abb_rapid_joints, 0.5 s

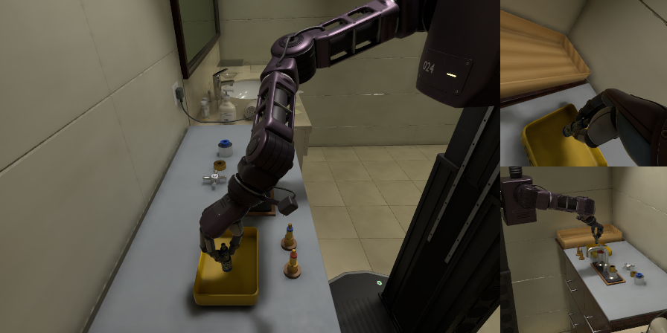R joints 74 -2 -107 70 -139 55 -103, 537 146 925, 0 0 -100, 95 32 0, 9, tips 13 27 104, 20 48 105, 5 47 105, -8 35 51, -18 34 46. Torso joints 783. Base. Camera 504 477 1321, -5 -84 -54, -100 8 -3
MoveAbsJ [73.9,-1.8,-107.2,70.3,-139.1,54.8,-103.2], vmax, fine, tool0;
g_MoveTo 8.6;
Set_thumb [12.6,26.5,104.0];
Set_index [19.6,48.1,105.3];
Set_middle [5.4,47.4,105.4];
Set_ring [-8.1,34.9,50.9];
Set_little [-18.2,34.0,46.1];
Set_torso [782.8];
Set_base [0.0,0.0,0.0];

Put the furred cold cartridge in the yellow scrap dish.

MoveAbsJ [68.0,-2.1,-103.7,67.1,-145.8,54.7,-105.0], vmax, fine, tool0;
g_MoveTo 0.0;
Set_thumb [12.4,30.4,103.0];
Set_index [19.2,46.4,104.7];
Set_middle [4.7,45.9,104.8];
Set_ring [-8.1,35.0,50.8];
Set_little [-18.0,34.0,46.0];
